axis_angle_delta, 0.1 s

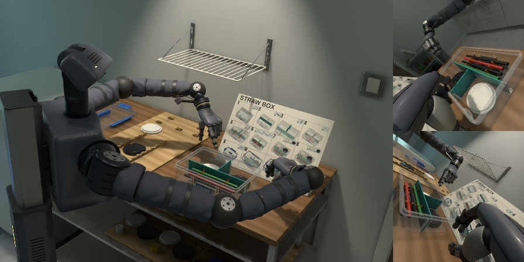R 657 -227 916, 9 49 -87, 14 86 50, 26, tips 15 26 124, 24 67 125, 6 67 125, -10 40 66, -22 39 59. L 600 120 908, 1 -17 -99, -3 99 -17, 72, tips 15 13 123, 15 -106 124, 7 -43 74, -10 -41 66, -22 -39 60. Base. Camera -247 -1222 1705, 46 78 -43, 87 -48 6

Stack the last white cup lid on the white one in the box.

right position: 0.0 0.0 0.0; gripper: 2.6; thumb: 0.0 0.0 0.0; index: 0.1 0.1 0.0; middle: 0.0 0.0 0.0; ring: 0.0 0.0 0.0; little: 0.0 0.0 0.0
left position: -1.2 5.3 0.0; rotation: -0.98 0.01 -0.18 2.8; gripper: 7.2; thumb: 0.0 0.0 0.0; index: 0.0 0.0 0.0; middle: 0.0 0.0 0.0; ring: 0.0 0.0 -0.1; little: 0.0 0.0 0.0
base: 0.0 0.0 0.0
